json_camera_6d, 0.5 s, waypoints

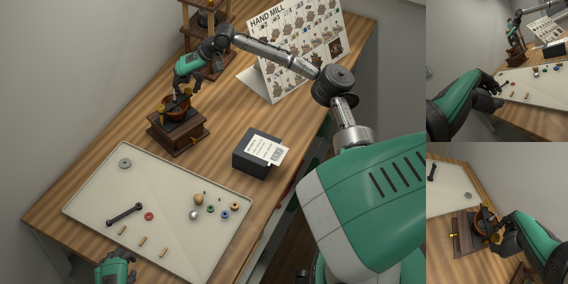R -76 -158 1398, -1 63 78, -100 1 -3, 17, tips 13 26 124, 18 71 125, 7 45 70, -10 42 62, -21 41 56. L -194 298 1091, 14 10 99, 21 97 -13, 16, tips 15 -32 124, 21 -62 125, 4 -62 125, -13 -63 122, -28 -65 109. Base. Camera 2004, -1 -63 -78
{"right": {"position": [-0.076, -0.158, 1.398], "rotation": [0.026, 0.779, -0.626, -1.000, 0.012, -0.027], "gripper": 0.017, "thumb": [0.013, 0.026, 0.124], "index": [0.018, 0.071, 0.125], "middle": [0.007, 0.045, 0.070], "ring": [-0.010, 0.042, 0.062], "little": [-0.021, 0.041, 0.056]}, "left": {"position": [-0.194, 0.298, 1.091], "rotation": [0.969, -0.222, -0.112, 0.207, 0.969, -0.131], "gripper": 0.016, "thumb": [0.015, -0.032, 0.124], "index": [0.021, -0.062, 0.125], "middle": [0.004, -0.062, 0.125], "ring": [-0.013, -0.063, 0.122], "little": [-0.028, -0.065, 0.109]}, "base": [0.000, 0.000, 0.000]}

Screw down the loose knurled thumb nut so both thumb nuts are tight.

{"right": {"position": [-0.076, -0.158, 1.398], "rotation": [0.025, 0.774, -0.633, -1.000, 0.016, -0.020], "gripper": 0.000, "thumb": [0.008, 0.045, 0.123], "index": [0.025, 0.052, 0.123], "middle": [0.007, 0.045, 0.069], "ring": [-0.010, 0.042, 0.062], "little": [-0.021, 0.041, 0.055]}, "left": {"position": [-0.194, 0.298, 1.091], "rotation": [0.970, -0.216, -0.109, 0.201, 0.971, -0.130], "gripper": 0.016, "thumb": [0.015, -0.031, 0.124], "index": [0.021, -0.062, 0.125], "middle": [0.004, -0.063, 0.125], "ring": [-0.013, -0.063, 0.122], "little": [-0.028, -0.064, 0.109]}, "base": [0.000, 0.000, 0.000]}
